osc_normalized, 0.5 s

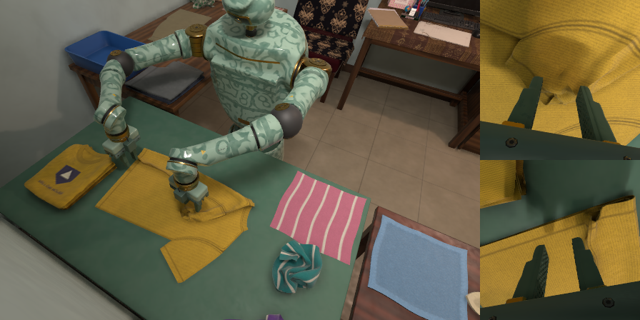R 618 -219 815, 0 0 -100, -100 0 0, 28. L 653 75 812, 0 0 -100, 10 100 0, 39. Base. Camera 962 391 1541, -57 -29 -77, -48 87 3

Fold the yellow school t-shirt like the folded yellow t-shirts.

[0.000, 0.000, 0.000, 0.000, 0.000, 0.000, 0.48, 0.056, 0.017, -0.186, 0.000, 0.000, 0.000, 0.16, 0.000, 0.000, 0.000]
